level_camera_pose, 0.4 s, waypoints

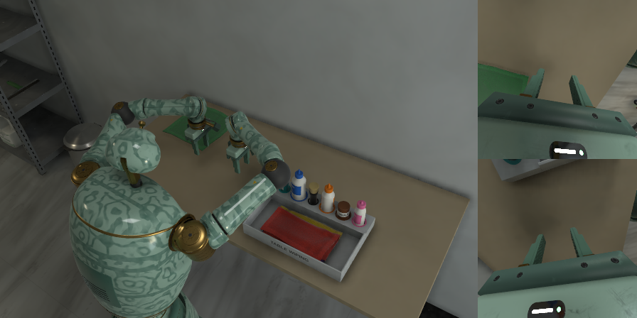R -87 1239 1240, 0 100 1, -59 1 -81, 50. L -251 1243 1359, -1 100 1, -60 0 -80, 50. Base. Camera 1379, -6 70 72, 100 8 0
R478810560500600501441501419050 L437811590499600501440500420050 B500500500

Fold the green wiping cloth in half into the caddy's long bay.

B534610500
